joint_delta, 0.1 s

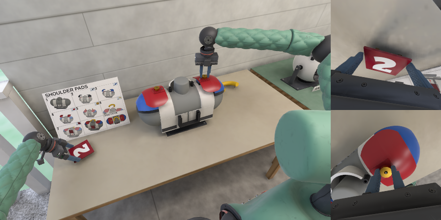R joints 113 38 -98 99 107 -92 82, 776 -132 294, 1 0 -100, -37 -93 0, 27. L joints 89 80 -98 87 119 -71 -69, 731 649 32, 13 -48 -87, 93 36 -6, 110. Torso joints 477. Base. Camera 25 316 827, 71 -20 -67, -32 -95 -6

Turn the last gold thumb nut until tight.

R519497474500516516755473 L493507500511496525491500 B500500500
